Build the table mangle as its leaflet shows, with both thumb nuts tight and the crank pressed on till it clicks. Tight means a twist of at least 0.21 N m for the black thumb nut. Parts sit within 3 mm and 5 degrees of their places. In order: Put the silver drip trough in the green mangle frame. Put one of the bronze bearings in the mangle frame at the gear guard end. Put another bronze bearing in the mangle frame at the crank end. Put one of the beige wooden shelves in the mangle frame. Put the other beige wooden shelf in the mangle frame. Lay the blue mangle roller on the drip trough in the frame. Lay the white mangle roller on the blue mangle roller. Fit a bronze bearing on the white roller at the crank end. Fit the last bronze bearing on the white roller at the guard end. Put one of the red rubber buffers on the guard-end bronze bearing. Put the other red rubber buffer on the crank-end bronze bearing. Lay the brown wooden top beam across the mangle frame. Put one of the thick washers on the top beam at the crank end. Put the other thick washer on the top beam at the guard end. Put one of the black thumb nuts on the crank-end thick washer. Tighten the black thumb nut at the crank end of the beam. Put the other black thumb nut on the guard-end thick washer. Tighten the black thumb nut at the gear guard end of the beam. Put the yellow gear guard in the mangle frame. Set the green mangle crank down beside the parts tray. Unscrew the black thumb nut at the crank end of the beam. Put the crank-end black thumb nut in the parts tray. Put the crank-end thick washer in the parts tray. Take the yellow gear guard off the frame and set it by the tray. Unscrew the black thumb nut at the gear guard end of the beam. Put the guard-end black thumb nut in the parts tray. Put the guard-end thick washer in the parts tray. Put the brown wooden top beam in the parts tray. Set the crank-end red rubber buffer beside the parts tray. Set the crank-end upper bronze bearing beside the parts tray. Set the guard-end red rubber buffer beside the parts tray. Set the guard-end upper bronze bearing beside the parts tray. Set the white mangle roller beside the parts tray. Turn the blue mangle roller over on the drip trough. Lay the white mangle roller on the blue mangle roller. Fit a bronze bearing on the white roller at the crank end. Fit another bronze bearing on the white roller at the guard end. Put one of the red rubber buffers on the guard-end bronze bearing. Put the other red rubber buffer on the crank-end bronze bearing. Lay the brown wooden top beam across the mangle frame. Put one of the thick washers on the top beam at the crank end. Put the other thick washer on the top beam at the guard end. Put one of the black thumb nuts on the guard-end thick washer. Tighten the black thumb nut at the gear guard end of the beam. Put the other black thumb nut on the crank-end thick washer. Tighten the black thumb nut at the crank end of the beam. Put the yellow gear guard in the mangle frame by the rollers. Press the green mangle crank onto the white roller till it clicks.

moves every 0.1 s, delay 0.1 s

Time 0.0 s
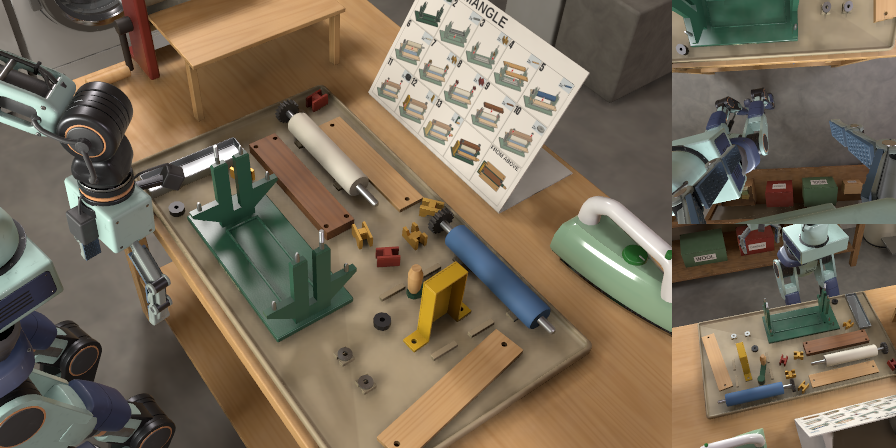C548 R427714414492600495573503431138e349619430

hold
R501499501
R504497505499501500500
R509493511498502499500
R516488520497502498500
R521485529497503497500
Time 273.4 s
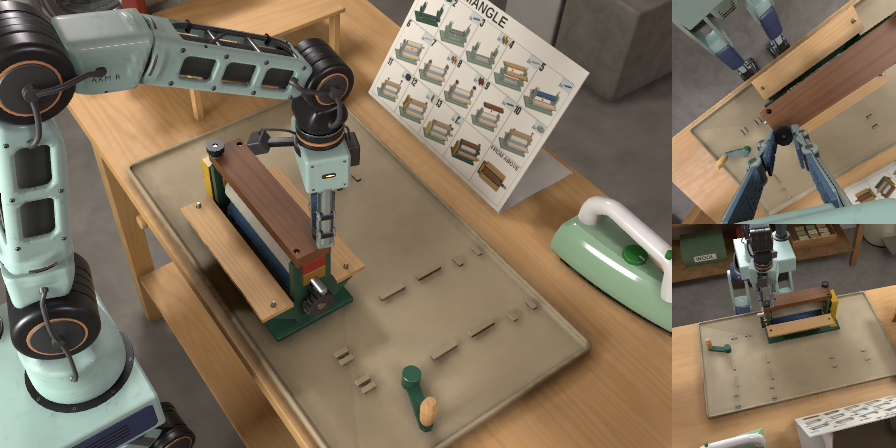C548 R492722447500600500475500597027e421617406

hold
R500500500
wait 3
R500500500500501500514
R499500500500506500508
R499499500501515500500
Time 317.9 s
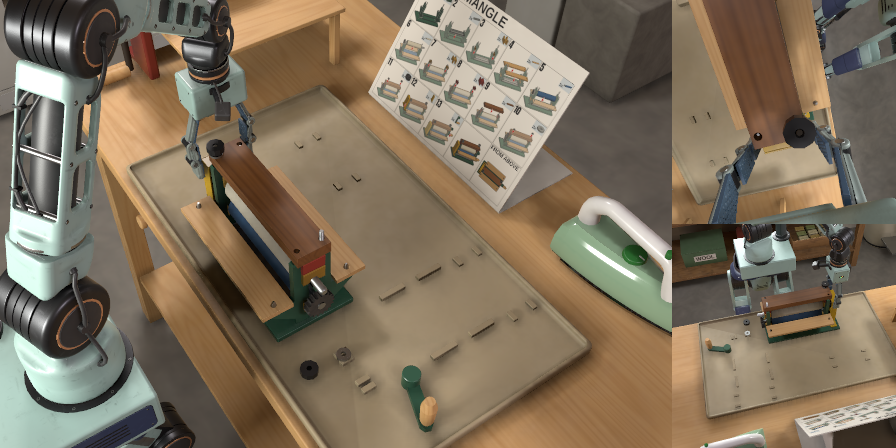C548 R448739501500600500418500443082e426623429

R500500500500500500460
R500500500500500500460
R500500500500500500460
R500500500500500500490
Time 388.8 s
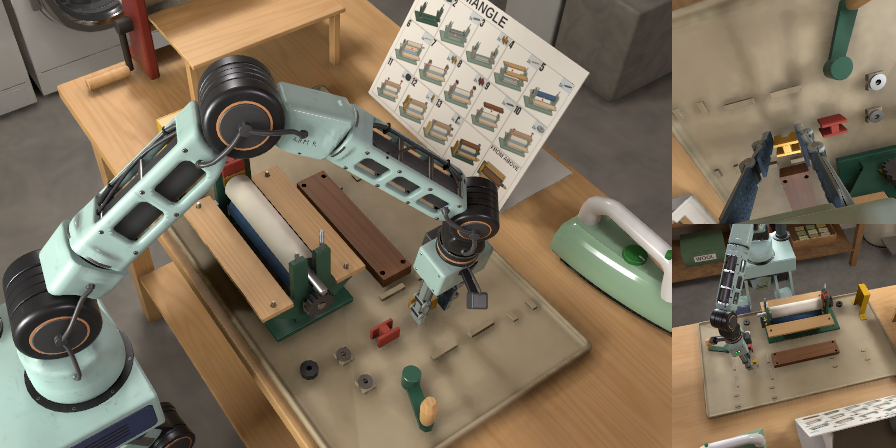C548 R536765443490598515418500443039e471646425

R500505500
R500505500500501501500
R500504500
R501503499
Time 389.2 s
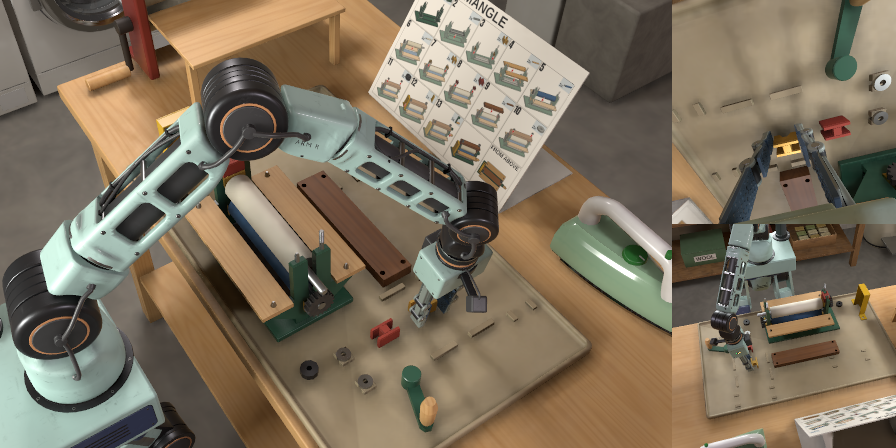C548 R536767443489598515417499444039e472648425

R500500500
hold
hold
hold
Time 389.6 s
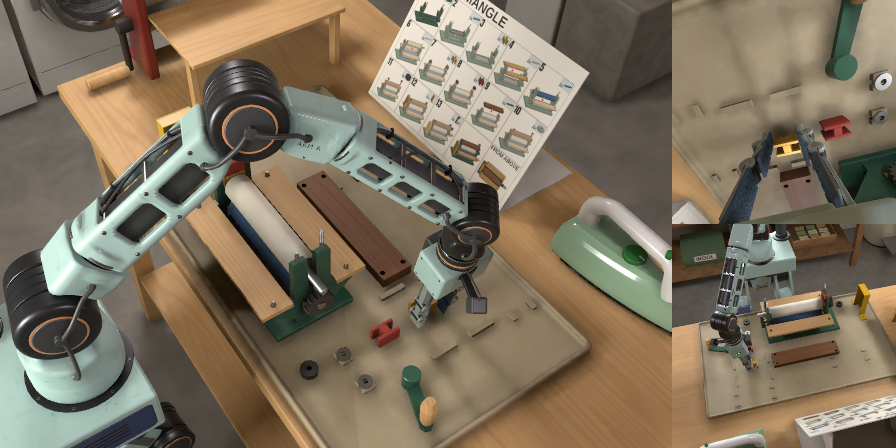C548 R536767443489598515417499444039e472648425

hold
hold
R500500500500500500514
R500500499500500500513
hold
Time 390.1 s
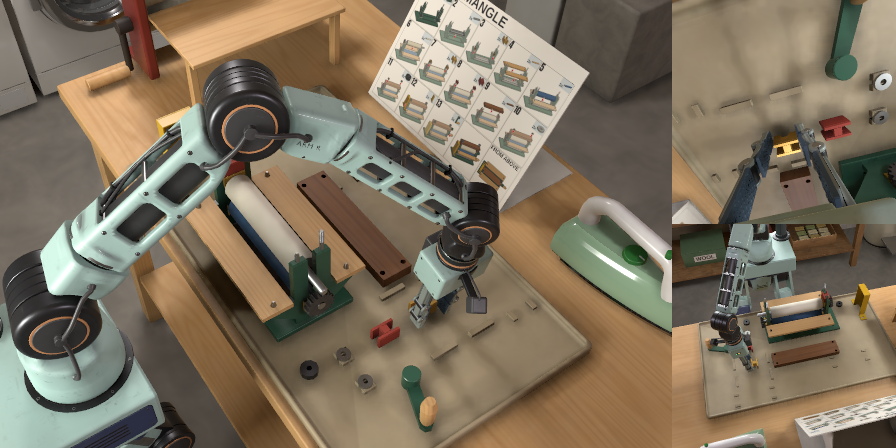C548 R536767442489598515417499444052e472648425

R500500500
R500498501
R499489501
R497479502500498500500
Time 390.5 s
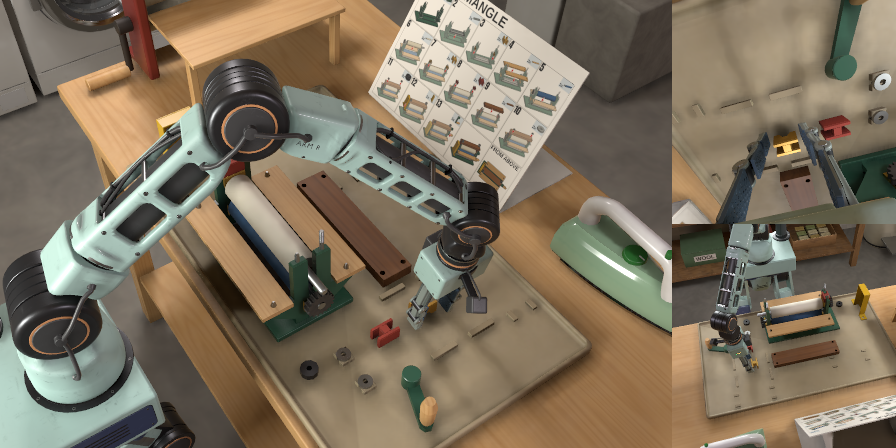C548 R536764443489598515417499444052e471647425

R491470505499492499500
R483466510499485499486
R474469516498482499500
R467476520498482499500
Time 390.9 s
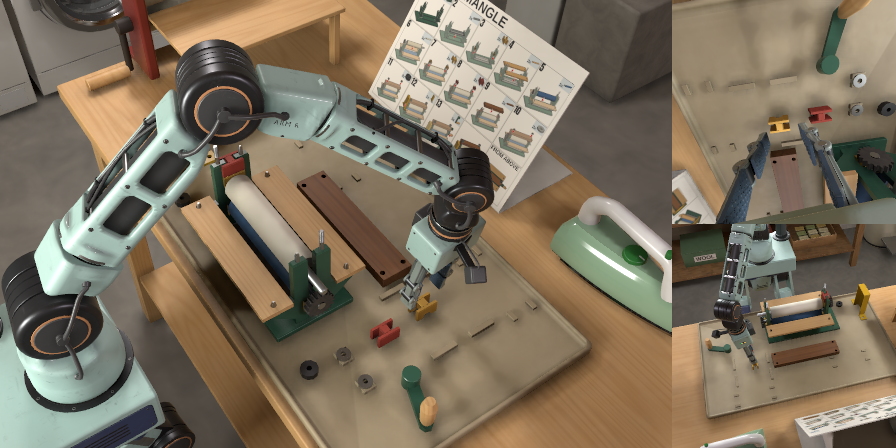C548 R529752447488599511429500429044e462639425

R464481522498481499500
R463482523499481499500
R463483523499481499500
R463483522499482499500
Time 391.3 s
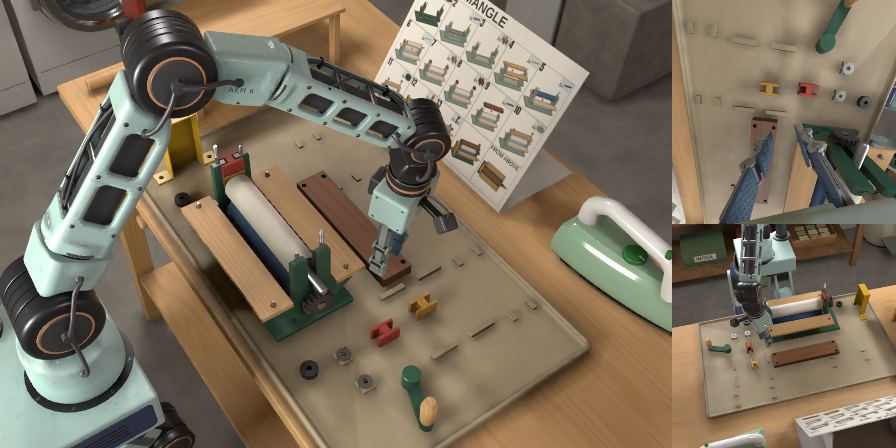C548 R511743458489599506455500411038e449630426

R464483522499482499500
R464483523499481499500
R463484523499481499500
R463483523499482499500
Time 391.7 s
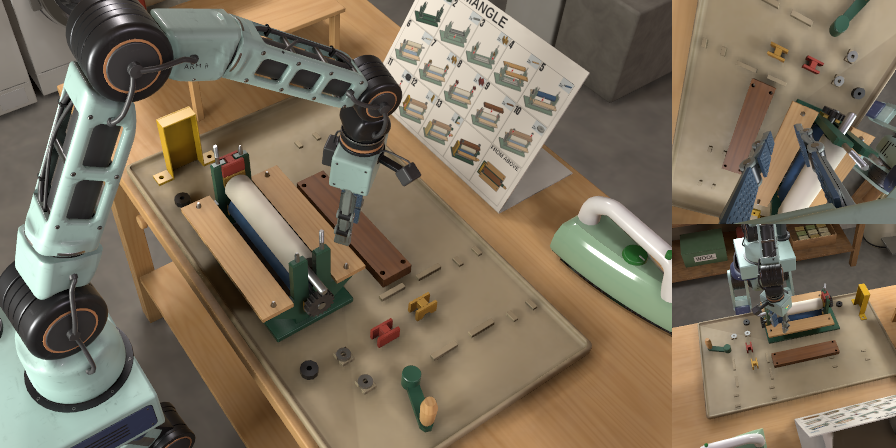C548 R495736467491600501481500402038e438625424

R463483523499482498500
R463483523500482498500
R464483523500482499500
R464483522500481499500
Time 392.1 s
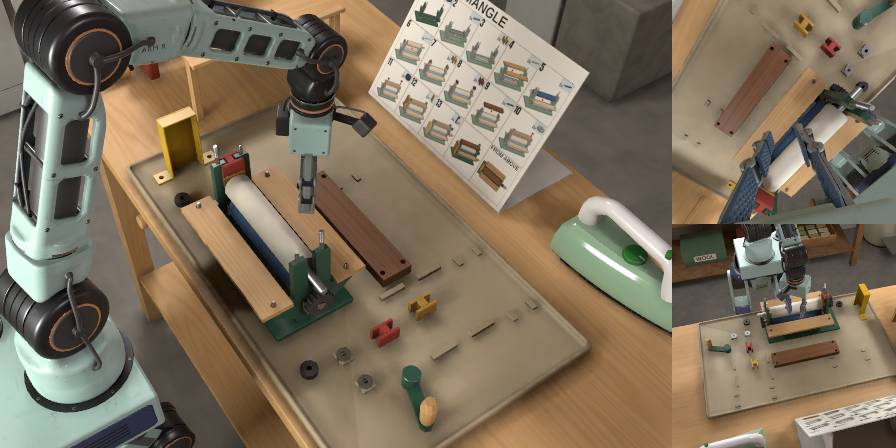C548 R480728477494600499509499400038e428621422

R463483523500481499500
R463483523501482498500
R464483523501482499500
R464485522501482499500
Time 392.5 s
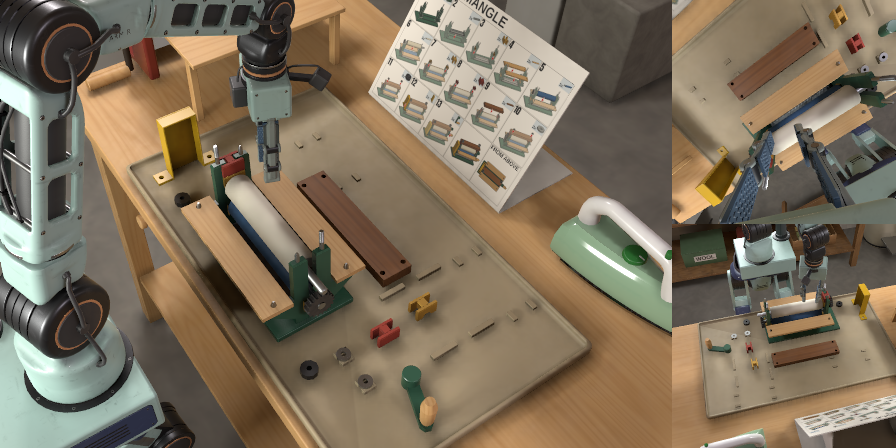C548 R464721487497600499536500407038e422619419

R465490522501483499500
R469496519501485499500
R480506513500488499500
R489512507500492500500
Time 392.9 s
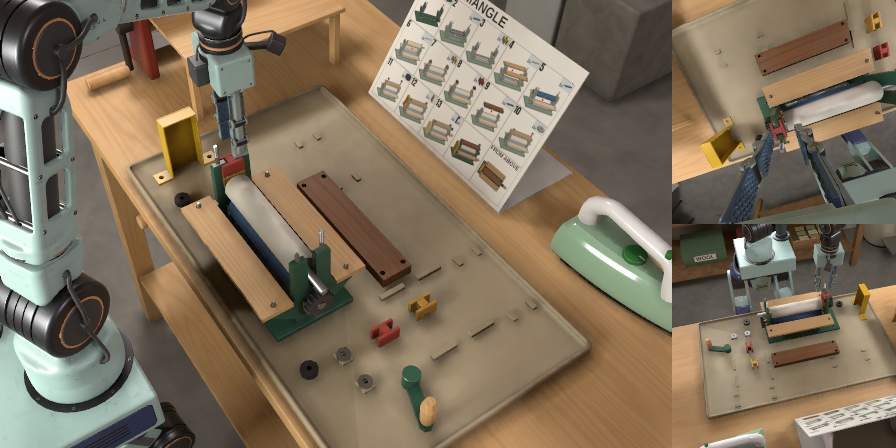C548 R452721494500600498554499416038e419619420

R495512504501495500500
R498508501
R500504500
R501502500
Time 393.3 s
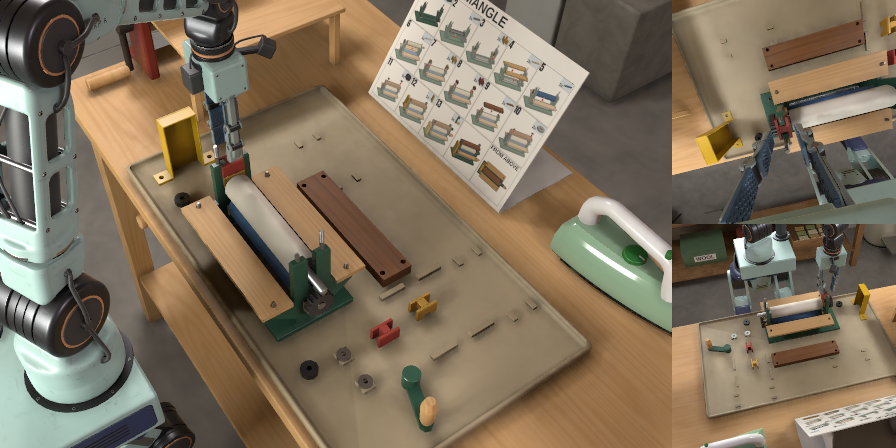C548 R452724495500600500557500418038e419619421

hold
hold
R500501500
R500508500
R501515501
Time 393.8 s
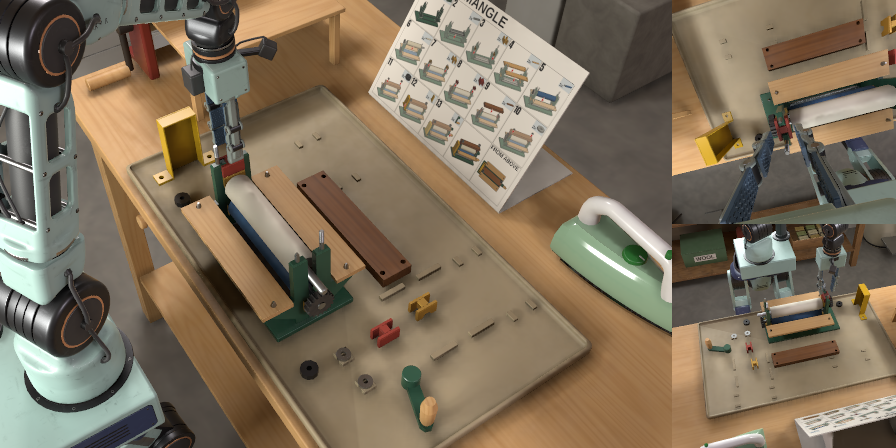C548 R452725494500600500557500418038e419619421

R501518501
R500517500499501500500
R500513500
R500508500
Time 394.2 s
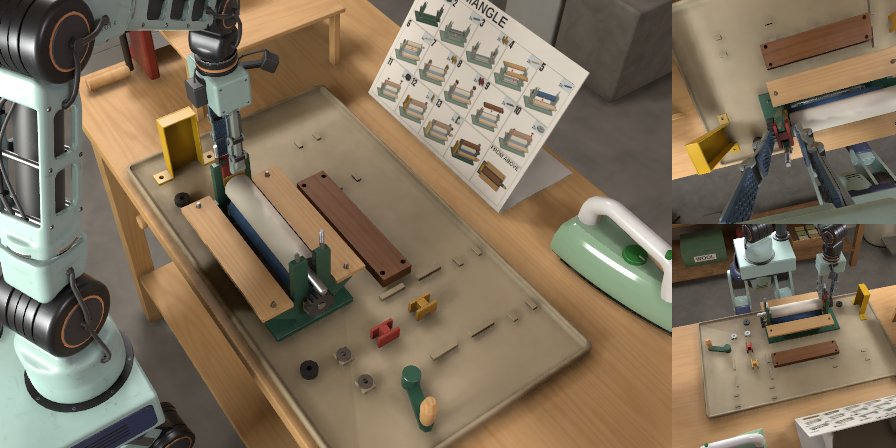C548 R452733495500600498556499417038e421620425

R500503500
R500501500
R500501500500500500462
hold
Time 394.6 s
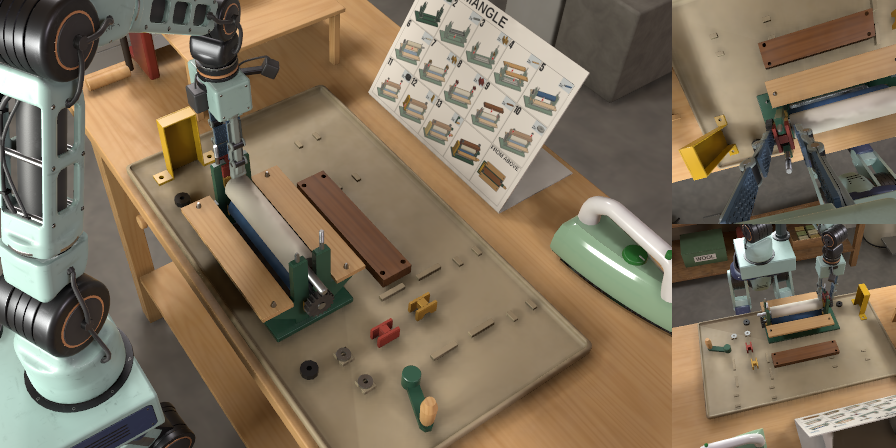C548 R452734495500600499556499417038e422620425

hold
hold
hold
hold
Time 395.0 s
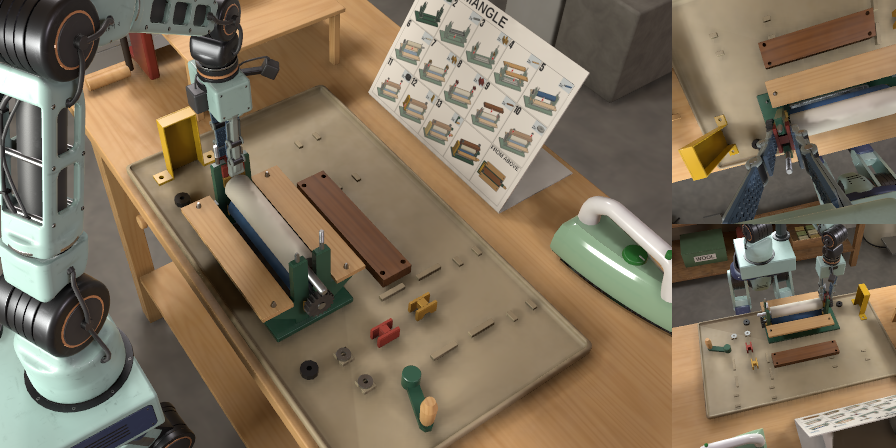C548 R452734495500600499556499417025e422620425

R500499500
R500495500
R500489500
R500483500
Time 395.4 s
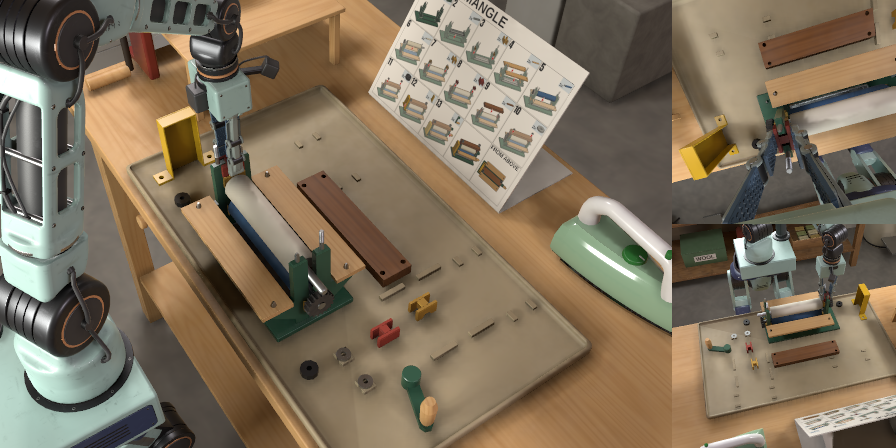C548 R452732495500600499556499417025e421620424

R500477500
R500468500
R500461500500500501500
R499455502
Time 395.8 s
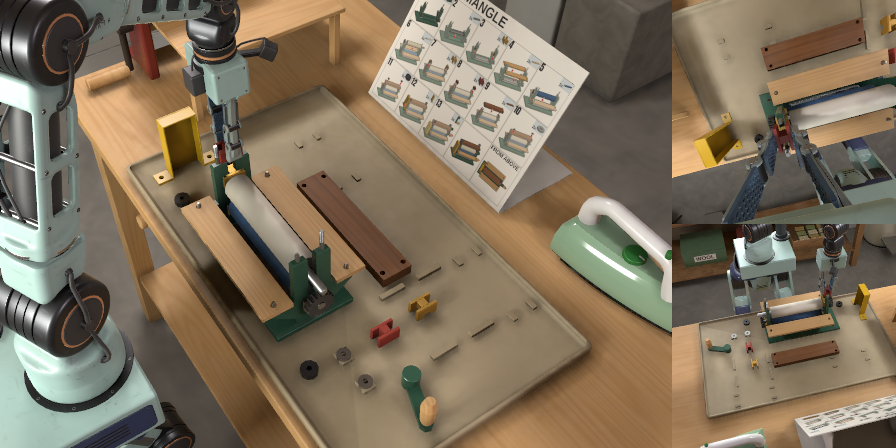C548 R452718495499600499556500417025e418619419

R498457506
R494485517
R491518527
R491540529
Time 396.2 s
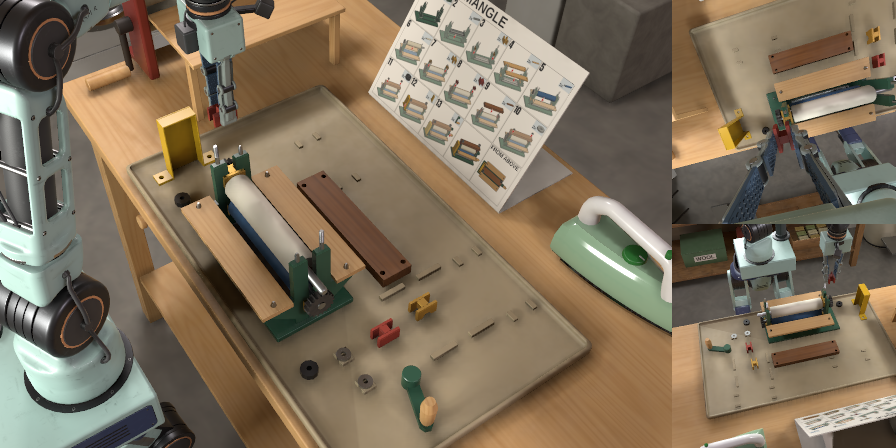C548 R450709499499600499556500417025e419620423

R491545526
R492545523
R492545523
R493547521
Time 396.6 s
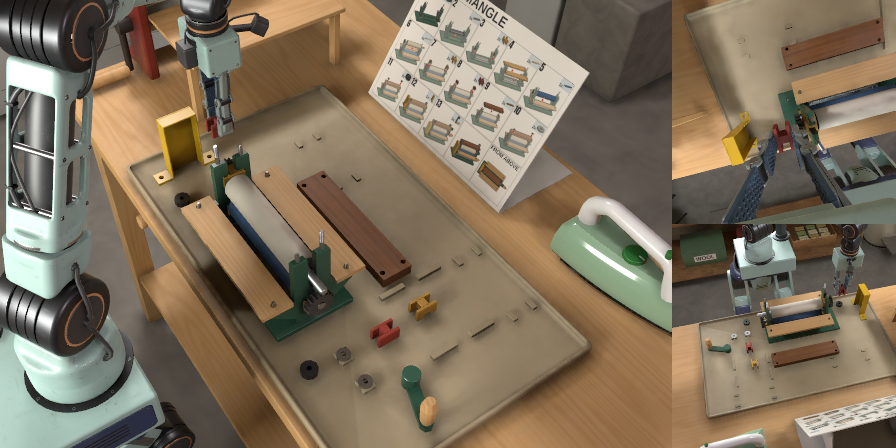C548 R446731512499600498556499417025e424625436

R493547520
R494549516
R496549513501499500500
R498546508
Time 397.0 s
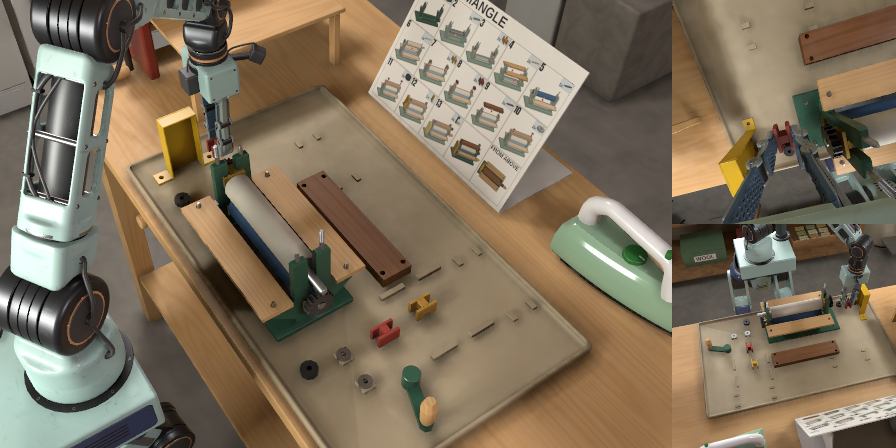C548 R444752519499600498557499418025e428633449

R498540505
R499531502
R500522501
R500514500
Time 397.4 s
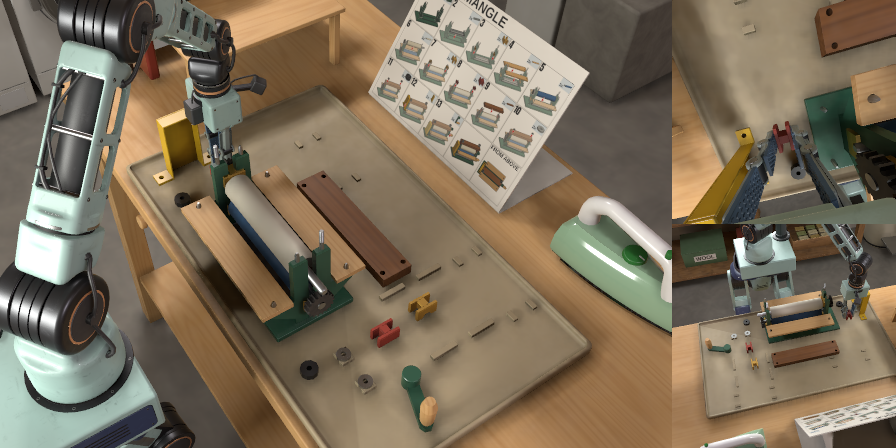C548 R443766520499600499557499418025e430639456

R500507500
R500504500
hold
R500501500
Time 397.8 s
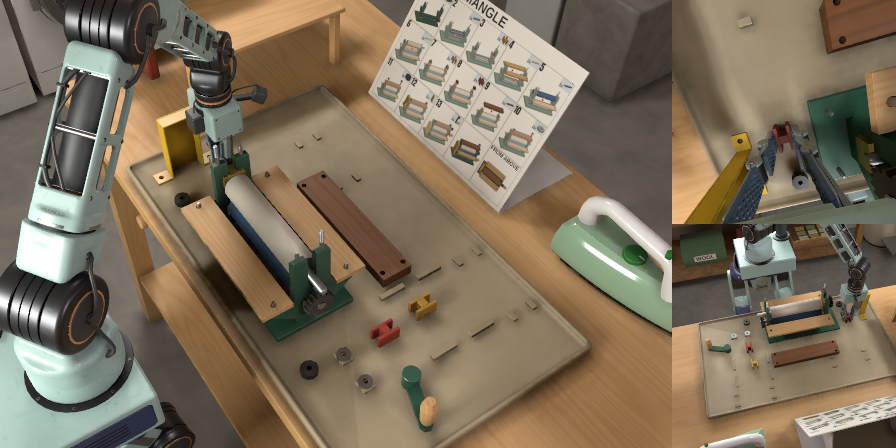C548 R443768521499600499557500418025e430640457

hold
hold
R500501500500500500515
R500501500500500500513
hold
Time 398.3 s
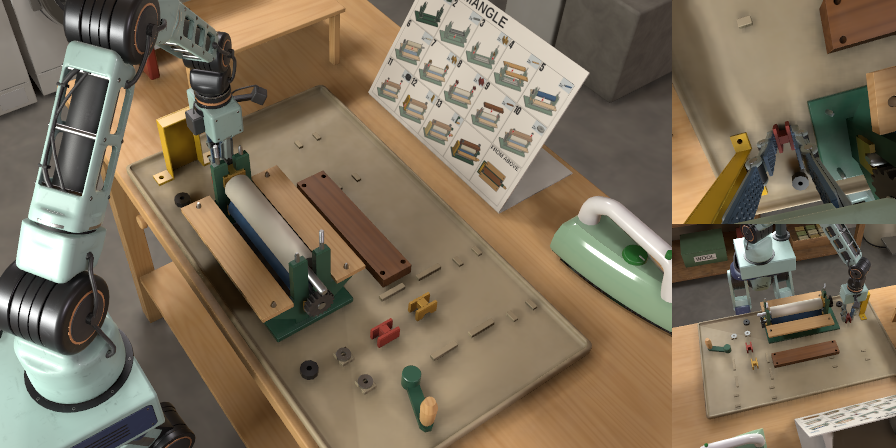C548 R443769521499600499557500418033e430640457

hold
hold
hold
R500494500
R500485500
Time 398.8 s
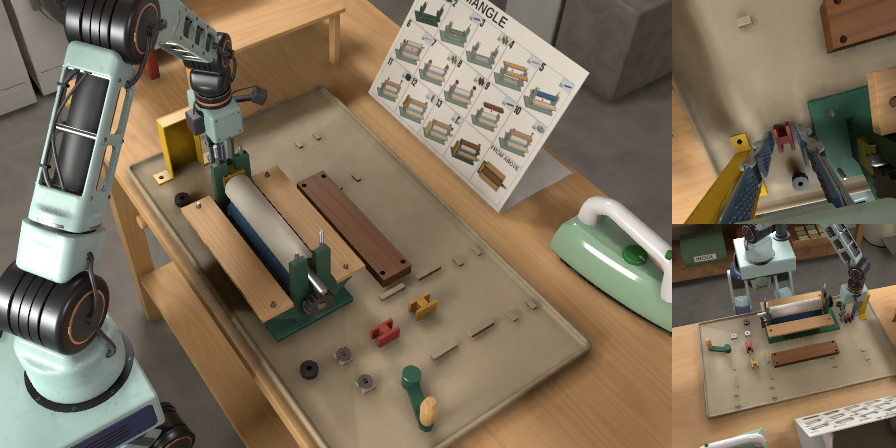C548 R443767520499600499557500418038e430639456

R500472499
R500459499
R500454498500502500512
R501457495500504500500
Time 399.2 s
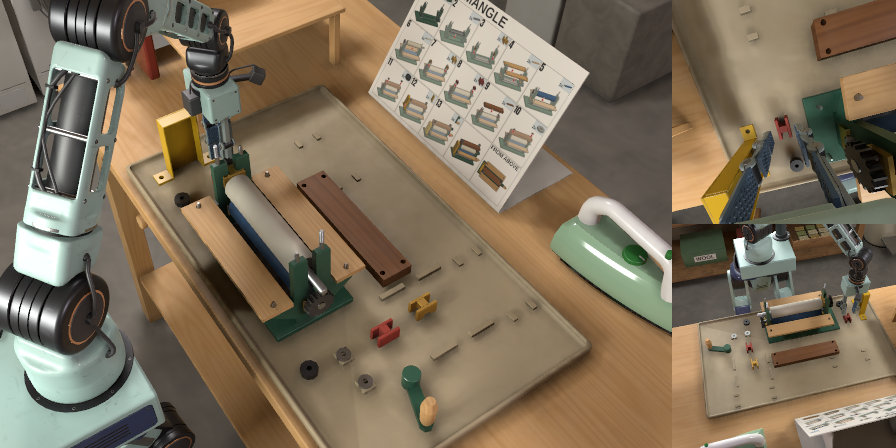C548 R443752520499600499556500417039e427633449

R501467494499509500500
R501479495499514500500
R501487496500518500500
R502489495500519500500
